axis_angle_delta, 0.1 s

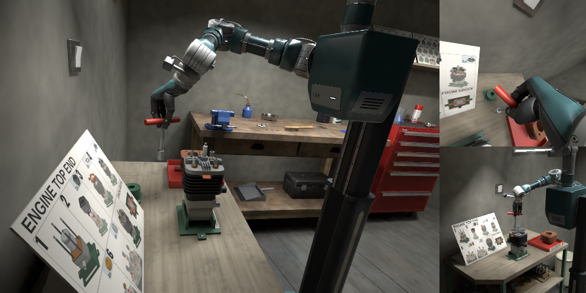R 551 -102 1082, -1 5 -100, 73 -68 -5, 4, tips 16 36 124, 21 56 125, 4 55 125, -13 50 121, -27 52 109. Base. Camera 574 645 1265, -26 -92 -30, -97 23 12

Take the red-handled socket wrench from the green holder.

position: -3.2 1.7 3.8; rotation: 0.04 0.04 -1.00 19.3; gripper: 0.0; thumb: 0.0 1.1 -0.4; index: -0.1 -0.6 -0.2; middle: 0.0 -0.2 -0.1; ring: 0.0 -0.1 0.0; little: 0.0 0.0 0.0
base: 0.0 0.0 0.0
